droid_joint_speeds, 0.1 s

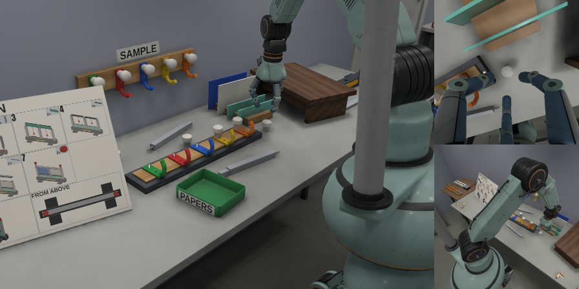R joints 24 37 102 6 35 119, 444 -205 94, -1 1 -100, -84 -54 0, 50, tips 0 -33 147, 28 17 147, -29 17 146. Torso joints 279. Base. Camera -363 905 662, 60 -65 -47, -72 -69 4

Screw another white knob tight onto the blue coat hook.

[0.00, 0.10, -0.01, 0.01, -0.08, -0.01, 0.64, 0.000, 0.000, 0.000, 0.000, 0.000, 0.000, 0.000, 0.000, 0.000, 0.000, 0.000, 0.000, 0.00]
